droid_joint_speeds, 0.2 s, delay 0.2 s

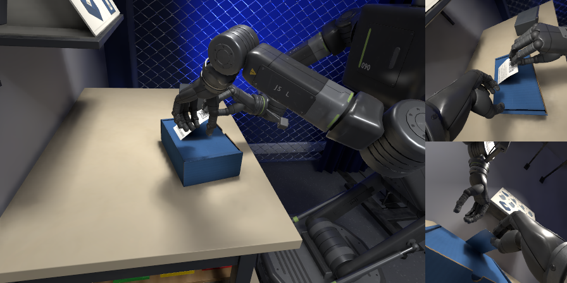R joints 48 27 -79 107 -55 -67 91, 547 -16 938, 91 11 -41, 39 13 91, 0, tips 15 41 123, 20 53 125, 4 52 125, -12 49 121, -28 49 110. L joints 73 26 -55 76 76 -76 -13, 582 88 942, -9 0 -100, -58 81 5, 30, tips 15 -24 124, 21 -70 125, 4 -69 125, -13 -71 121, -27 -72 109. Torso joints 269. Base. Camera 682 644 1234, -20 -84 -50, -98 18 8

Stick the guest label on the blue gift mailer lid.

[-0.10, 0.02, -0.02, -0.01, -0.02, 0.00, 0.02, 1.00, 0.000, 0.000, 0.000, 0.000, 0.000, 0.000, 0.000, 0.000, 0.000, 0.000, 0.000, 0.000, 0.000, 0.000, 0.000, 0.02, -0.34, -0.09, -0.25, -0.16, 0.11, 0.09, 0.69, 0.000, 0.000, 0.000, 0.000, 0.000, 0.000, 0.000, 0.000, 0.000, 0.000, 0.000, 0.000, 0.000, 0.000, 0.000, 0.000, 0.000, 0.000, 0.00]
